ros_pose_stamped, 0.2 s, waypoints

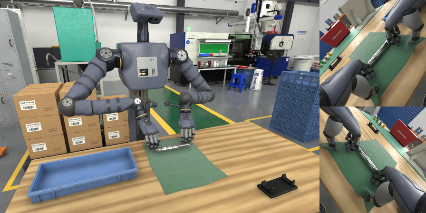R 380 -72 835, 0 1 -100, 96 29 0, 33, tips 15 23 124, 21 71 125, 4 70 125, -12 68 122, -28 70 109. L 390 98 835, 0 0 -100, -92 39 0, 27, tips 15 -28 123, 21 -70 125, 4 -69 125, -12 -67 122, -28 -69 109. Base. Camera 1129 -337 1310, -87 36 -33, 38 93 0
right_pose: {position: {x: 0.3800, y: -0.0723, z: 0.8350}, orientation: {x: -0.595, y: -0.804, z: -0.001, w: 0.004}}
right_gripper: {position: 0.0329}
right_thumb: {thumb_x: 0.0153, thumb_y: 0.0229, thumb_z: 0.1243}
right_index: {index_x: 0.0211, index_y: 0.0712, index_z: 0.1254}
right_middle: {middle_x: 0.0041, middle_y: 0.0704, middle_z: 0.1251}
right_ring: {ring_x: -0.0124, ring_y: 0.0679, ring_z: 0.1217}
right_little: {little_x: -0.0279, little_y: 0.0698, little_z: 0.1094}
left_pose: {position: {x: 0.3901, y: 0.0980, z: 0.8349}, orientation: {x: 0.550, y: -0.835, z: -0.001, w: 0.000}}
left_gripper: {position: 0.0266}
left_thumb: {thumb_x: 0.0155, thumb_y: -0.0281, thumb_z: 0.1235}
left_index: {index_x: 0.0209, index_y: -0.0703, index_z: 0.1253}
left_middle: {middle_x: 0.0042, middle_y: -0.0692, middle_z: 0.1248}
left_ring: {ring_x: -0.0123, ring_y: -0.0673, ring_z: 0.1217}
left_little: {little_x: -0.0275, little_y: -0.0693, little_z: 0.1091}
base: {forward: 0.0000, left: 0.0000, turn_left: 0.000}

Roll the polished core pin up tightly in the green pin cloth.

right_pose: {position: {x: 0.3813, y: -0.0732, z: 0.8319}, orientation: {x: -0.595, y: -0.803, z: 0.002, w: 0.004}}
right_gripper: {position: 0.0051}
right_thumb: {thumb_x: 0.0173, thumb_y: 0.0449, thumb_z: 0.1183}
right_index: {index_x: 0.0201, index_y: 0.0592, index_z: 0.1224}
right_middle: {middle_x: 0.0041, middle_y: 0.0644, middle_z: 0.1231}
right_ring: {ring_x: -0.0124, ring_y: 0.0658, ring_z: 0.1217}
right_little: {little_x: -0.0278, little_y: 0.0676, little_z: 0.1094}
left_pose: {position: {x: 0.3907, y: 0.0989, z: 0.8318}, orientation: {x: 0.550, y: -0.835, z: -0.005, w: 0.003}}
left_gripper: {position: 0.0006}
left_thumb: {thumb_x: 0.0165, thumb_y: -0.0461, thumb_z: 0.1185}
left_index: {index_x: 0.0209, index_y: -0.0583, index_z: 0.1233}
left_middle: {middle_x: 0.0042, middle_y: -0.0632, middle_z: 0.1238}
left_ring: {ring_x: -0.0123, ring_y: -0.0643, ring_z: 0.1217}
left_little: {little_x: -0.0276, little_y: -0.0663, little_z: 0.1091}
